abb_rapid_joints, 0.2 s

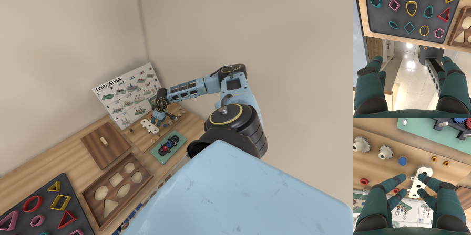R joints 51 78 -79 103 -110 53 112, 447 -389 85, 23 3 -97, -14 99 0, 22, tips 19 -19 131, 19 19 131, -19 19 131, -19 -19 131. L joints -45 80 54 132 90 -101 125, 328 363 288, 0 0 -100, 0 -100 0, 112, tips 19 66 131, 19 -66 131, -19 -66 131, -19 66 131. Torso joints 874. Base. Head -56 51. Camera 95 -64 689, 35 -53 -77, -83 -56 0
T_ROB_R: MoveAbsJ [50.7,78.1,-78.8,103.1,-110.2,52.7,112.2], vmax, fine, tool0;
T_ROB_R: g_MoveTo 21.5;
T_ROB_R: Set_thumb [18.7,-18.8,130.9];
T_ROB_R: Set_index [18.6,18.9,131.1];
T_ROB_R: Set_middle [-18.6,19.2,131.4];
T_ROB_R: Set_ring [-18.6,-18.8,131.2];
T_ROB_L: MoveAbsJ [-45.1,79.9,53.7,132.3,90.3,-100.8,124.6], vmax, fine, tool0;
T_ROB_L: g_MoveTo 111.7;
T_ROB_L: Set_thumb [18.6,66.1,131.0];
T_ROB_L: Set_index [18.6,-66.1,131.0];
T_ROB_L: Set_middle [-18.6,-66.1,131.0];
T_ROB_L: Set_ring [-18.6,66.1,131.0];
Set_torso [873.7];
Set_base [0.0,0.0,0.0];
Set_head [-56.2,50.5];

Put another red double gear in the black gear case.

T_ROB_R: MoveAbsJ [54.4,71.5,-78.1,86.7,-107.3,53.9,115.3], vmax, fine, tool0;
T_ROB_R: g_MoveTo 21.8;
T_ROB_R: Set_thumb [18.7,-19.6,130.9];
T_ROB_R: Set_index [18.6,18.8,131.1];
T_ROB_R: Set_middle [-18.6,19.3,131.3];
T_ROB_R: Set_ring [-18.6,-18.5,131.2];
T_ROB_L: MoveAbsJ [-45.1,80.0,53.7,132.3,90.3,-100.7,124.6], vmax, fine, tool0;
Set_base [-0.1,-0.1,0.0];
